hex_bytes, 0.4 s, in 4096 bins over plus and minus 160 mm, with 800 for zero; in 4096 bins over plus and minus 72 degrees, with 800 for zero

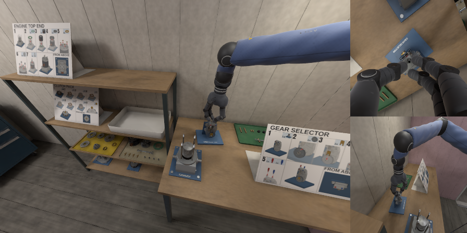R 225 446 547, -1 100 0, -65 -1 76, 3, tips 0 -14 176, 15 15 179, -15 9 176. Base. Camera 1451, 0 62 79, 100 0 0

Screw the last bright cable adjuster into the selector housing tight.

81C8437B18037FF3BEE9F8007E980580080C7FF80083380E800800800
